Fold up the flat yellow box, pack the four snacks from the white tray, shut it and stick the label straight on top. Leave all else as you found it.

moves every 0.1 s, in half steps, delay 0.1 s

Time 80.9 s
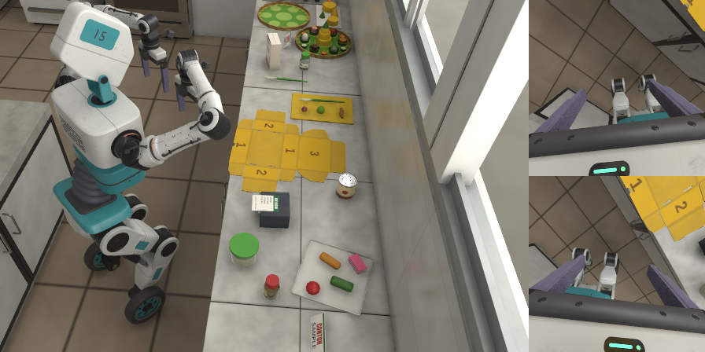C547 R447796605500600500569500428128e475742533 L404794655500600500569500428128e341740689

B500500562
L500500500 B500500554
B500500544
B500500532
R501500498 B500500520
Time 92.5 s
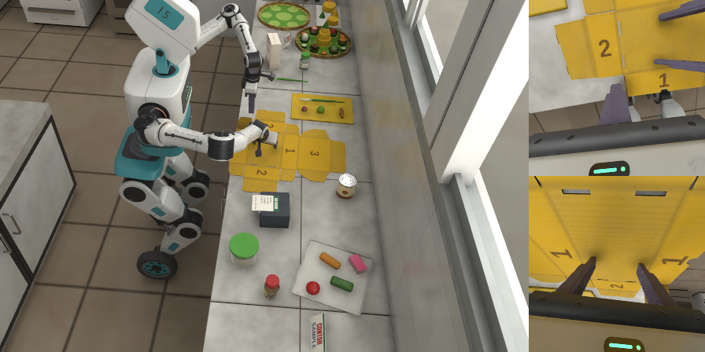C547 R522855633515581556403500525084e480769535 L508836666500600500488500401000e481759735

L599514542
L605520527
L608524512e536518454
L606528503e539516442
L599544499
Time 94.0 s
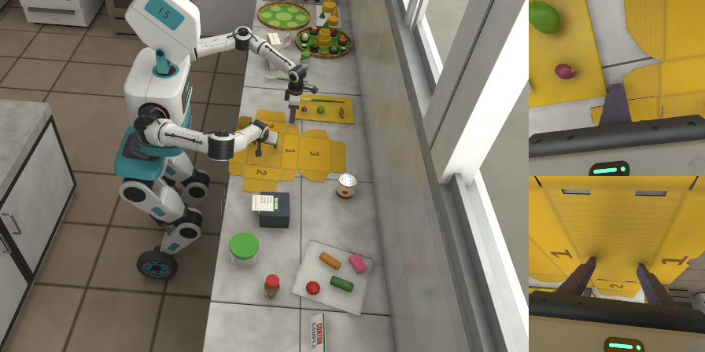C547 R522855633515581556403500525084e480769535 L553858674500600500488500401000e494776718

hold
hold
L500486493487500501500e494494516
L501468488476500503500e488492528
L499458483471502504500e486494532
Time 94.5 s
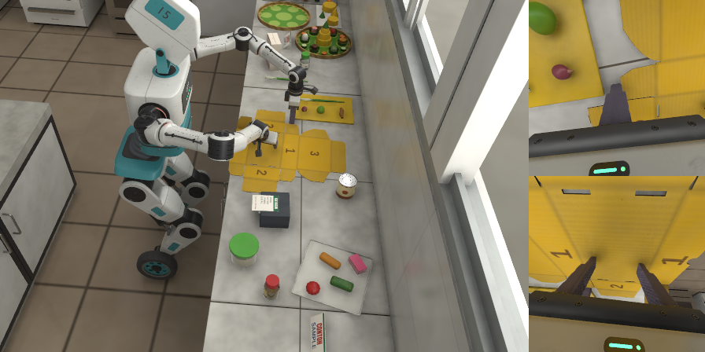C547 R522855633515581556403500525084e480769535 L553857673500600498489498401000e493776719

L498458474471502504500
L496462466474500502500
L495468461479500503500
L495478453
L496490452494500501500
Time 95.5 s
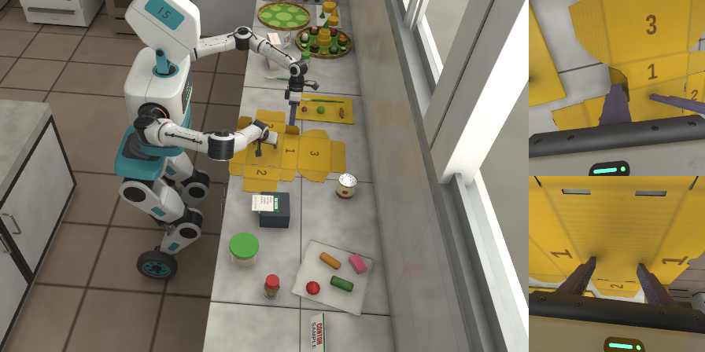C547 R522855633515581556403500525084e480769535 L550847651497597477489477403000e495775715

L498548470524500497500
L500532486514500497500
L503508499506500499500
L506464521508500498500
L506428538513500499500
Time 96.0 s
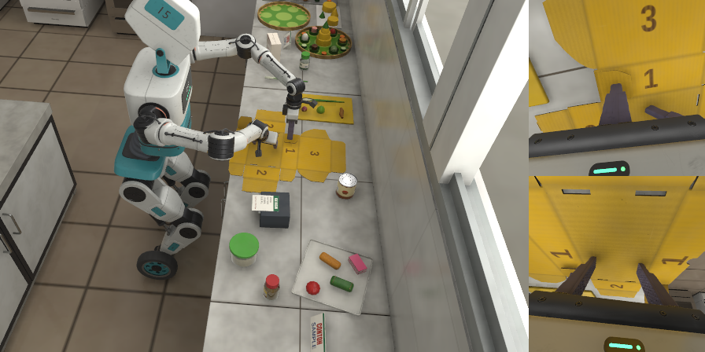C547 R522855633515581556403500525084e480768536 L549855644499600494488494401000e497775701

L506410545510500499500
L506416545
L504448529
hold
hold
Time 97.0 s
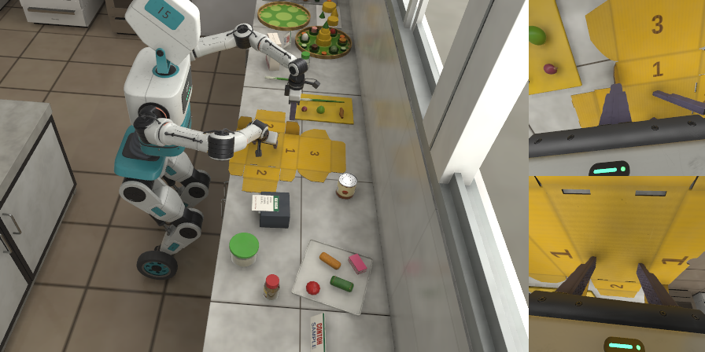C547 R522855633515581556403500525084e480768536 L550835654500600500488500401000e495765705

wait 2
L503502499
hold
R499510502
R499498502 L502502501
R497480486490486493482 L487498491493480500520
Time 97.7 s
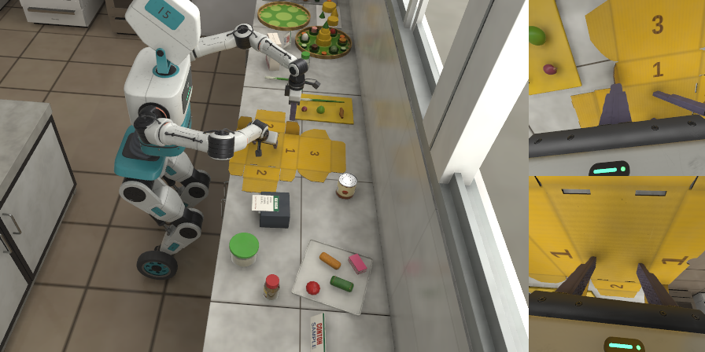C547 R522855633515582556403500525084e480768536 L551836654500600500488500401000e495765705

R493458457476458479500 L461490476482446502500e486484546
R488446435465436469464 L444486465472422506540e479482563
R488444427462428470500 L439488462469416511500e476488568
R492450425462424474460 L440492457467416517540e478496562
R500456421464422478472 L443496455468416522522e479500553
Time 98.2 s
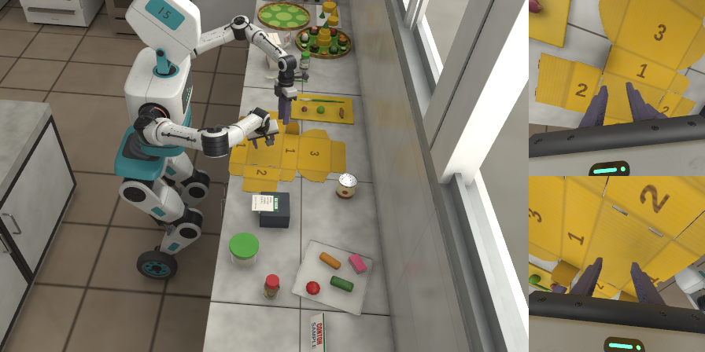C547 R520843619510592539406522474048e475761532 L539833647501598480545481413049e491763717

R514470418465422484472 L448506451468418527524e484508542
R531486417466422487500 L455516446467420531500e488514533
R543504421467420492487 L460524445468422537504e493520524
R549514422468418498500 L465532445468424541500e497524519
R552518426472428498500 L470542451474438535500
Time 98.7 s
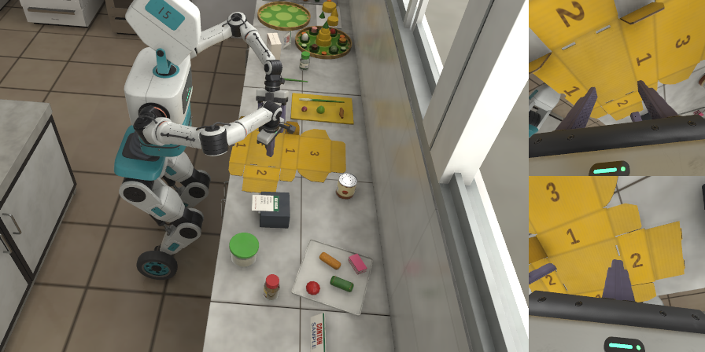C547 R527838597503599513454513412000e475759532 L526837632501588452596486476084e487765728

R552518429478444500500 L476552460484462523500
R548524431486464500500 L484558473492482512500
R543536435 L492558487
R534544448 L496548495
R521548468 L500532500500500500500
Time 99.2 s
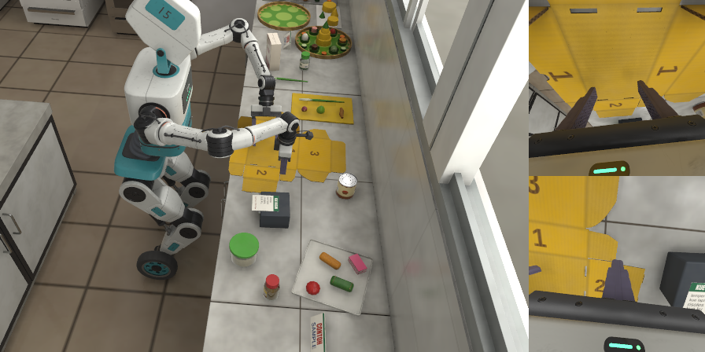C547 R539845578500600500488500401000e479765535 L521851624501582443600500502084e489771727

R509544487 L502520501
R502530497 L502514501
R500516500 L500514500
R499506502500500500500 L500518500
L500520500500500500500
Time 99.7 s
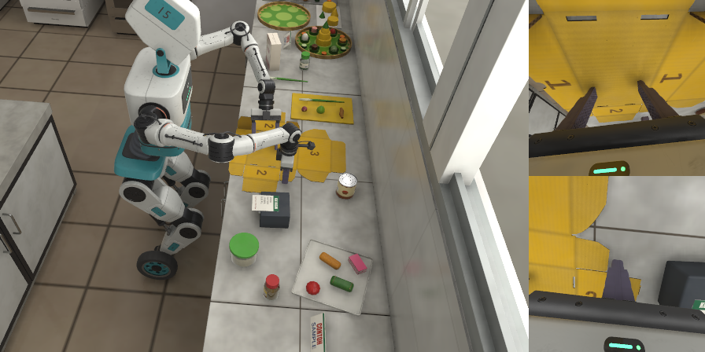C547 R541854575500600500488500401000e480770535 L521855624501582443600500502084e490774727

R502502501
hold
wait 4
R504502498
hold
hold
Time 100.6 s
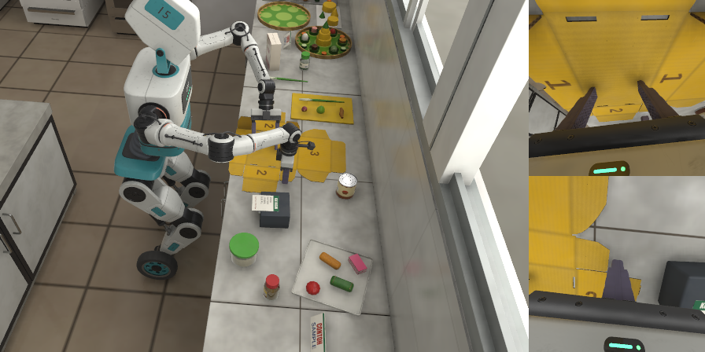C547 R541854575500600500488500401000e480770535 L521855624501581442600500502084e490775727

R502502501
hold
hold
R503510499e502498504
R504518501500498500500e504504505
R504520501e504506505
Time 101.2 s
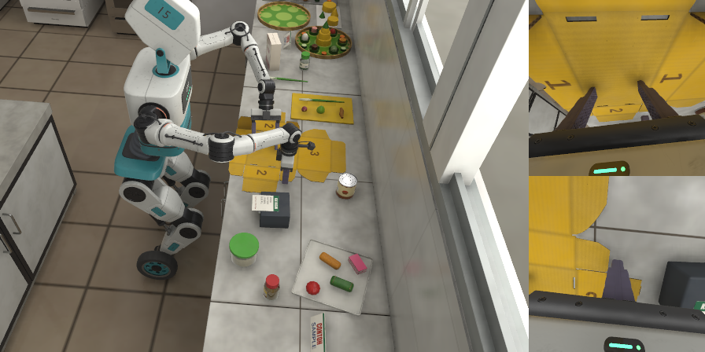C547 R541855576500600500488500401000e480770536 L521855624501582442600500502084e490775727

R502520501
R502512508
R503506517
hold
R502506511
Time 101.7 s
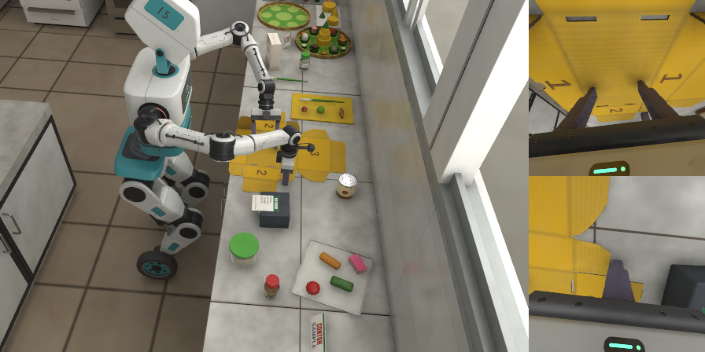C547 R542857577500600499489499401000e481771537 L521855624501582442600500502084e490775727

hold
hold
R502490508513500499500
R502472511526500498500
R502460518531500497500
R505458525528500497500
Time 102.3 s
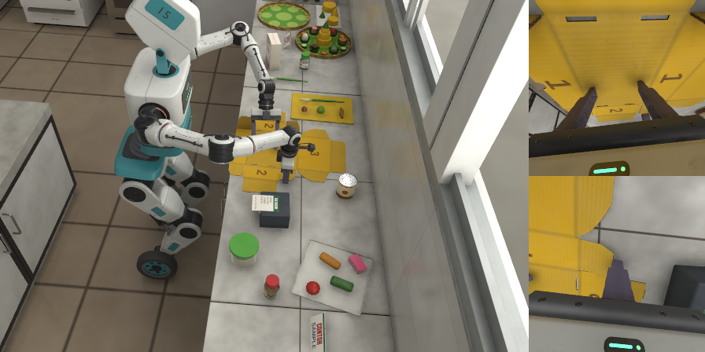C547 R542855578501600508489508401000e480771534 L521855624501582442600500502084e490775727

R506460535526498498500
R506466542521498497500
R507478548513500499500
R506490552
R507500558
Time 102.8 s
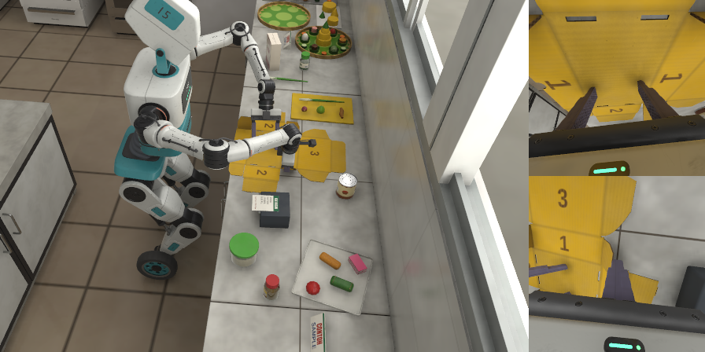C547 R543845586503596526489527404000e477771530 L521855624501582442600500502084e490775727

R508514563500500500500
R510528564490500501500e533496563
R509538562479500503500
R507546548473500504500
R504550529474500502500
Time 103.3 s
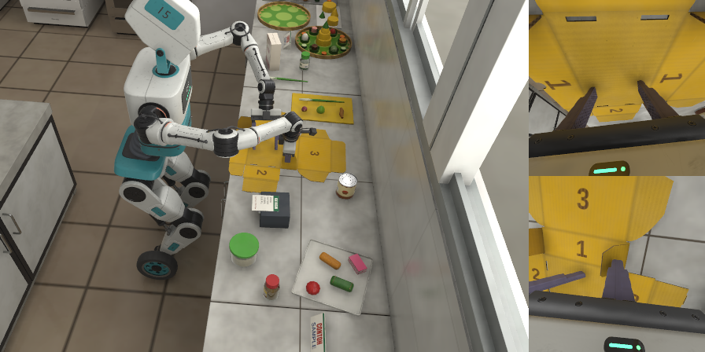C547 R545849603502598519489519402000e485771545 L521855624501582442600500502084e490775727

R504534512484500502500
R503506499494500501500
R501468481493500500500
R498430463487500501500
R498408453
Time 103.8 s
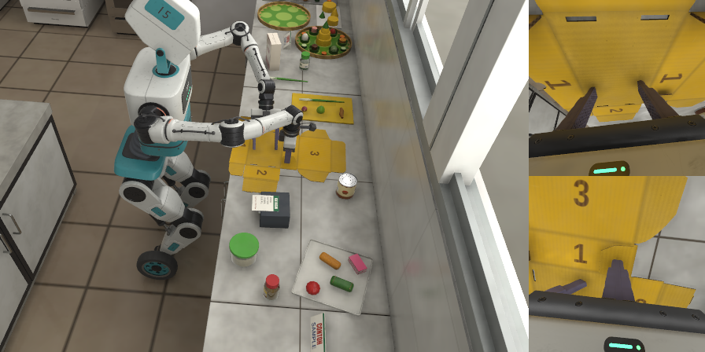C547 R545852605500600504489504401000e488771555 L521855624501582442600500502084e490775727

R490416450497500501500
R461450443
R427486439e455468412
R410506440e447474410
R406510447
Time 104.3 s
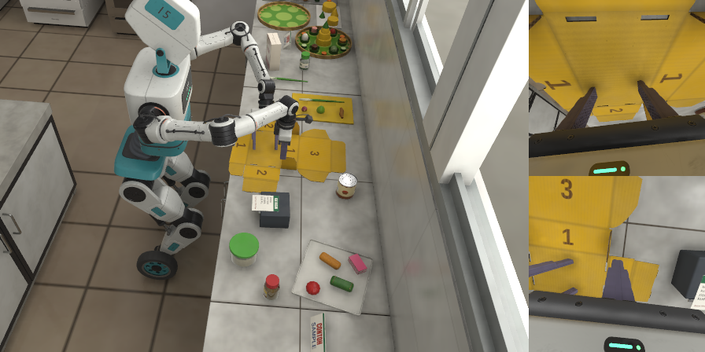C547 R536836591501600500489500401000e480759541 L521855624501581442600500502084e490775727

R401514461
R397520474
R395524488e456498451
R397528496e463498461 Le502498489
R405544499e472508469
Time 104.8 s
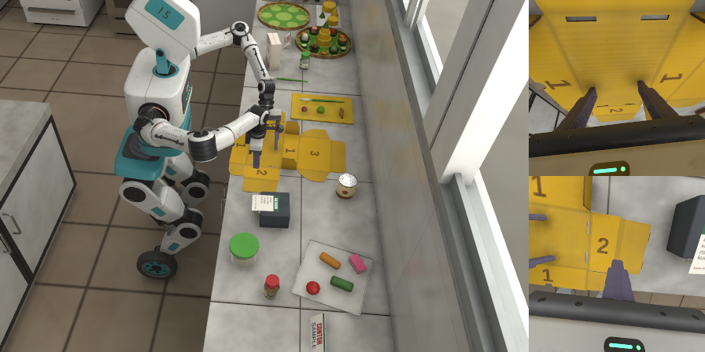C547 R508839582501600500489500401000e466757521 L521855624501582442600500502084e490775727

R418556501e484516477
R447560501
R477554499
R496540499
R500526500
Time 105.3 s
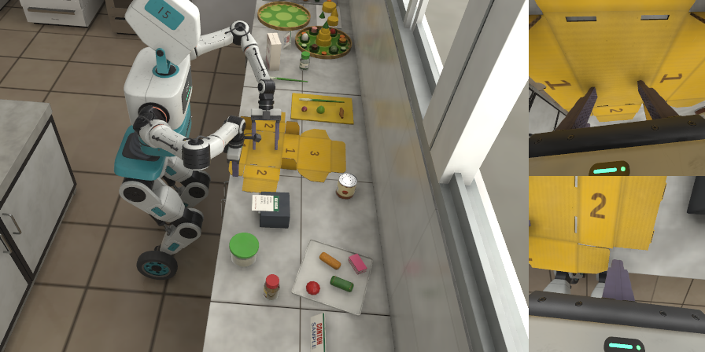C547 R490853581501600500488500401000e462761516 L521855624501581442600500502084e490774727

R502520501
R503516502
R503510509
R503506517
R503506517
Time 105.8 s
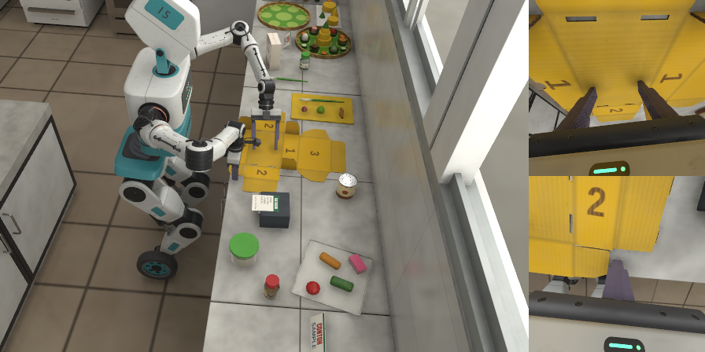C547 R490857582500600499488499401000e464763517 L521855624501582442600500502084e490774727

hold
hold
R503488509514500500500
R504472512526500498500
R504460515529500496500
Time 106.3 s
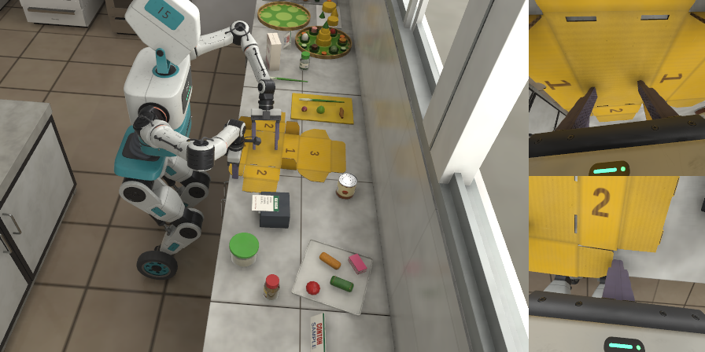C547 R490856584500600502489502401000e464763517 L521855624501581442600500502084e490774727

R506458523529500496500e452504463
R507460533527500496500
R508466539521500497500
R508476546513500499500
R508490553
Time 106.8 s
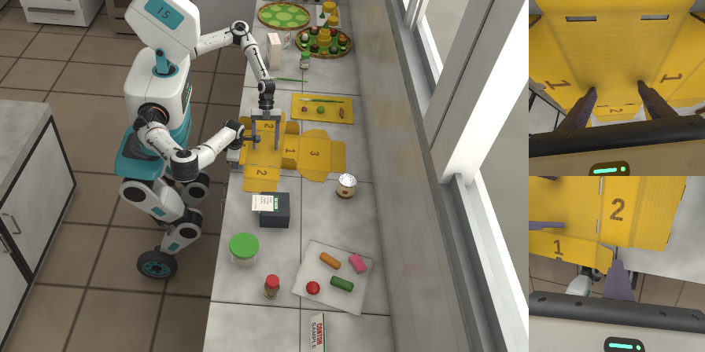C547 R491846589503597525489525404000e453765508 L521855624501582442600500502084e490774727

R510508564
R510516564500500500500
R510524564490500501500e570478575
R508536560479500503500e581472602
R507546548474500502500
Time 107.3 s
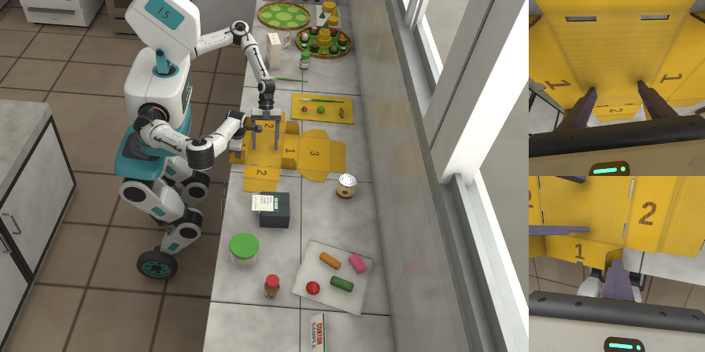C547 R493847605503597523489524403000e467761521 L521855624501582442600500502084e490774727

R504550529476500503500
R503532514484500502500
R502504501
R499466483494498501500
R498428463489498502500
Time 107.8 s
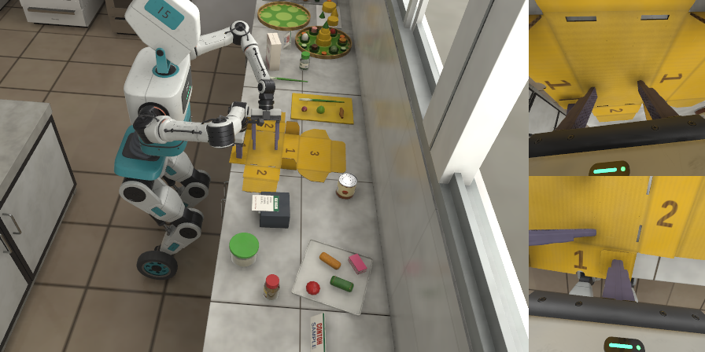C547 R494855612501600506488506401000e480759540 L521855624501582442600500502084e490774727

R498410453490500501500
R497416455e455460460
R498448470
hold
hold
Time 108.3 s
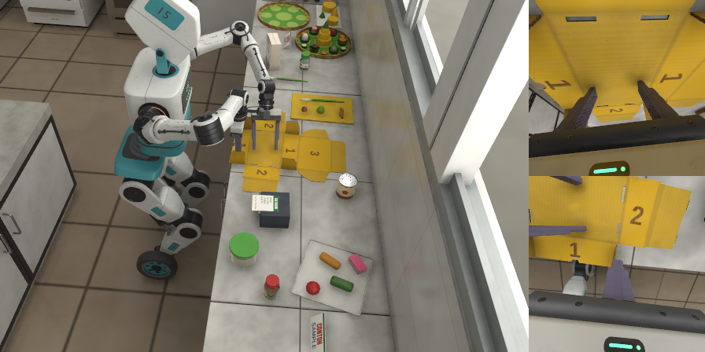C547 R493836602501600500489500401000e471749533 L521855624501582442600500502084e490775727

hold
hold
hold
hold
R462502506
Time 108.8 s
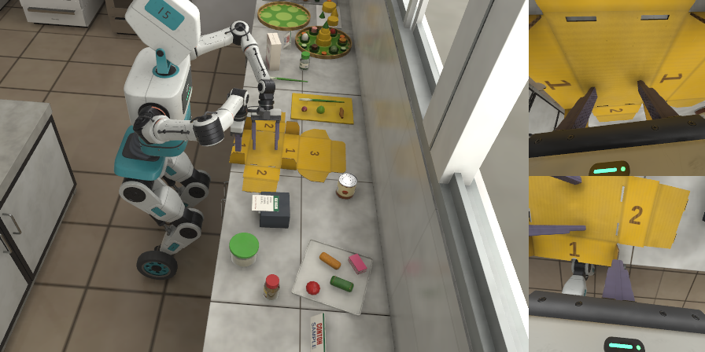C547 R492836602500600500489500401000e471749533 L521855624501582442600500502084e490774727

R425508512
R430532511e503494507
R454556508e514508514
R481560504e520518513
R499550502e518522505
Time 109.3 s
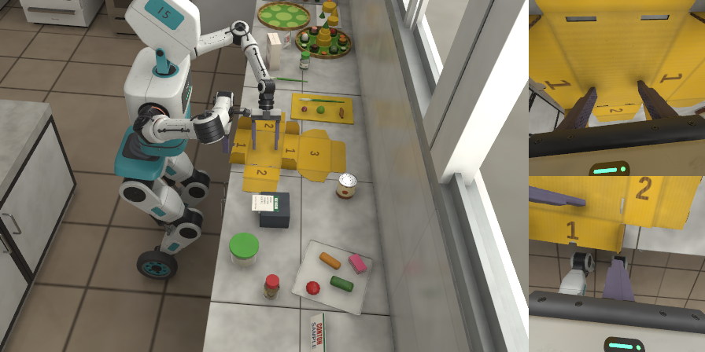C547 R479842604501600499489499401000e472749535 L521855624501581442600500502084e490774727

R506534499e512516503
R508520498e506510502
R513510499e503506499
R518500498e499502497
R524482497e493494493
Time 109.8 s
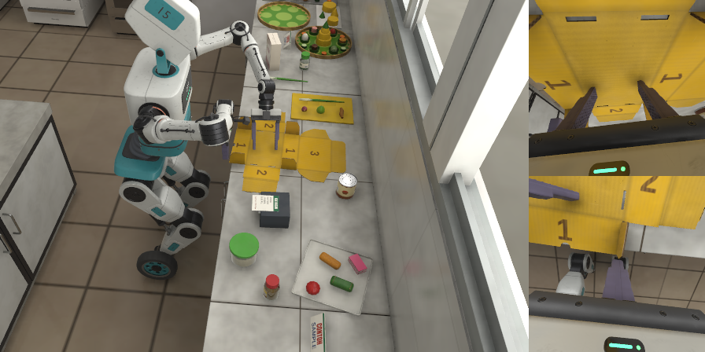C547 R480850604500600500489500401000e475753536 L521855624501582442600500502084e490774727

R527466496e489490491
R536462497e489488491
R544464496e492490494
R548470493e493494496
R552476494e497496498
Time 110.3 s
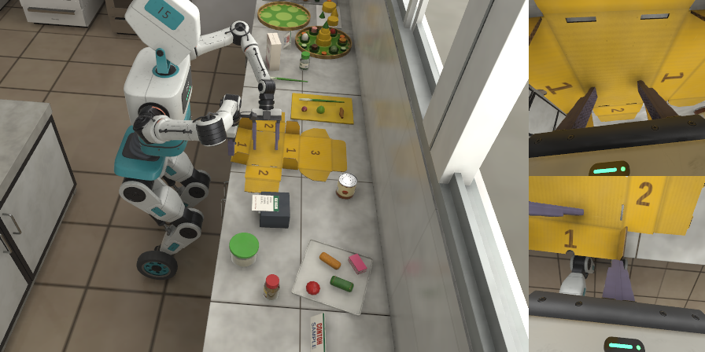C547 R487842604499600500489500401000e472751534 L522855624502581442600500503084e490775727

R557484494
R559492494
R560502492
R559512491
R554522491
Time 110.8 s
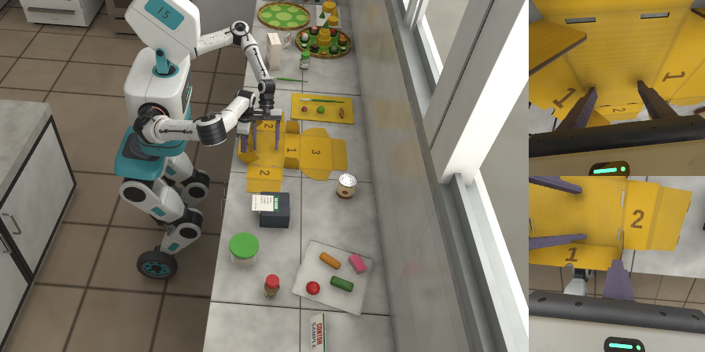C547 R500837602500600500489500401000e473751535 L522855624502581442600500503084e490775727

R552524491
R562492491499500497500e508502513
R577456489499500494500e503488517
R596458490500500493500e511494524
R609486488500498493500e523512534
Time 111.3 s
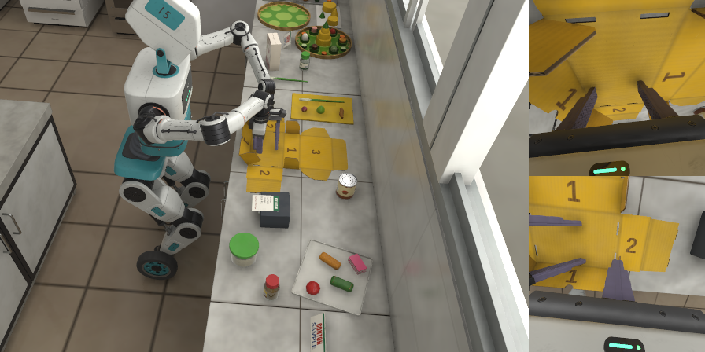C547 R517834600502600500488500401000e476753538 L522855624502581442600500503084e490774727

R617502487498500492500
R617506487498500492500
R617510487
R613520486499500494500
R589548490
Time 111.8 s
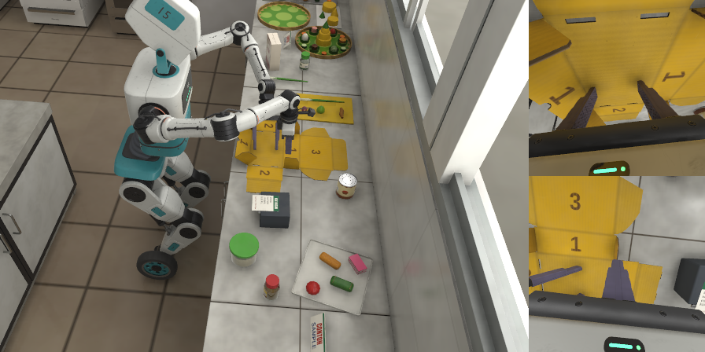C547 R547833597507600499489500401000e484760551 L522855624502581442600500503084e490775727

R559572494499500497500
R528572497
R504556501
R497536501
R496522499
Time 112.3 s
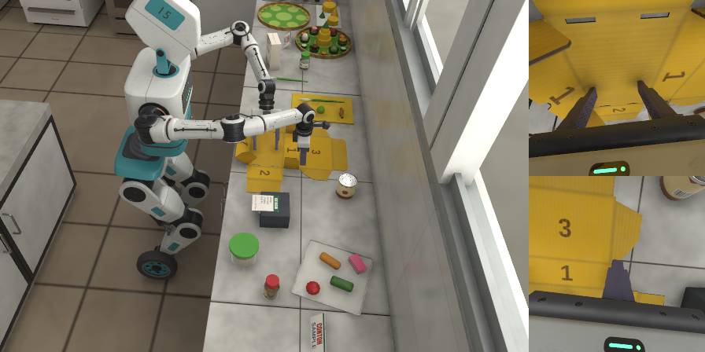C547 R560847595508600499489500401000e489772560 L522855624502581442600500503084e490774727

R489510502
R482502502
R472488506500500500500e489472476
R467474507499498497500
R462466506501498496500
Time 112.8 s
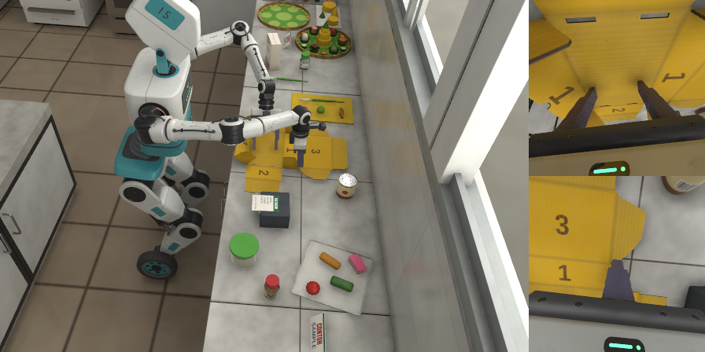C547 R557848596510599499488500401000e488769556 L521855624501581442600500502084e490774727

R457466507501500496500
R454470508499500497500
R450476507499500497500
R447484508499500497500
R447492508499500497500
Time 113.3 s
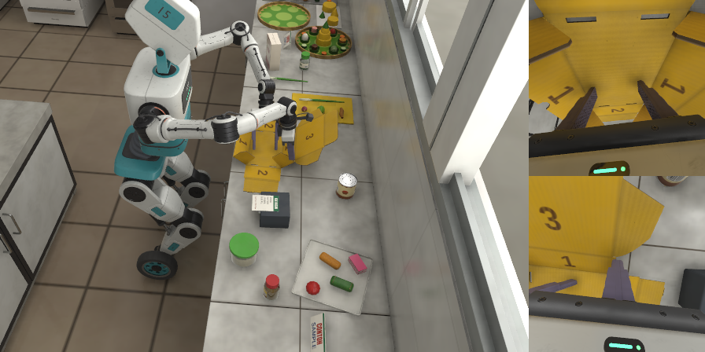C547 R547839597518598498488500401000e482759547 L521855624501581442600500502084e490774727

R445500507499500497500
R442506507499500497500e479478477
R446514505501498496500e483482482
R453520505
R474520502500500500500
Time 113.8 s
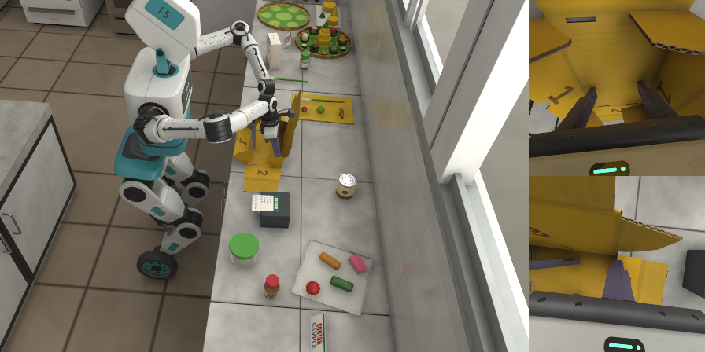C547 R533839599524597497489500401000e477753540 L521855624501581442600500502084e490774727

R492518502
hold
R503514499
hold
hold
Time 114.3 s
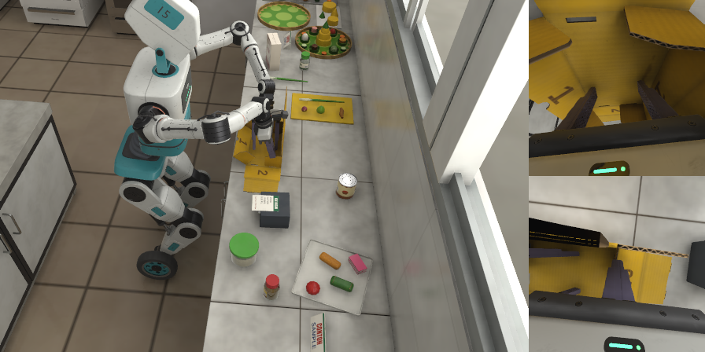C547 R528841599524597497489500401000e477753539 L521855624501581442600500502084e490775727

L501508503
L502488508504500501500
L499444519516502498500
L499402531527504496497
L487400549541508496500e482400476
L476418568552510498496e479402467
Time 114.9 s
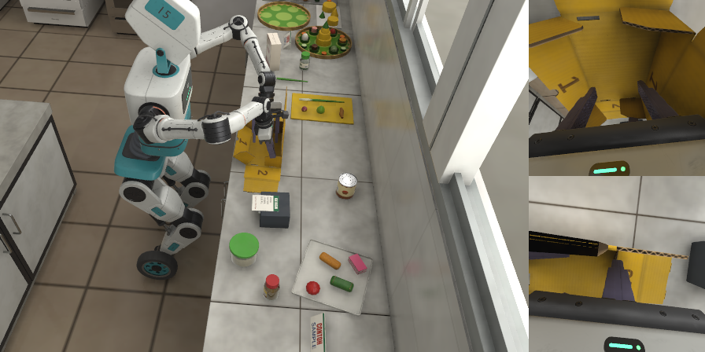C547 R529841599524597497489500401000e477753539 L521844628501587451600498500084e488765726

L467448586556510499500e478418468
L459476600555512501500e478438478
L457504601542510502500
L462524590528506502500
L478538558514502500500
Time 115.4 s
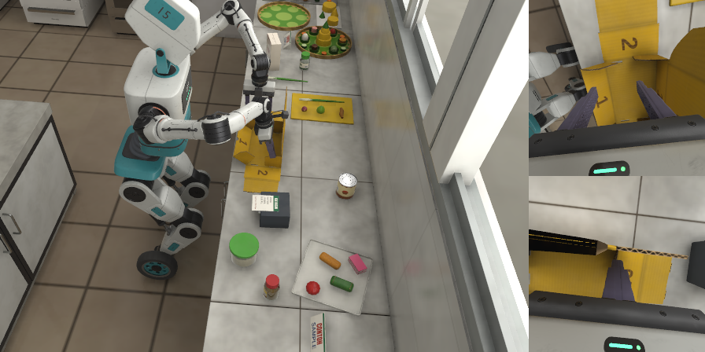C547 R529841599524597498489500401000e477753539 L511832651501600494599499490080e482746722

L494540520
L499532502
L504520498
L516508498
L531500497
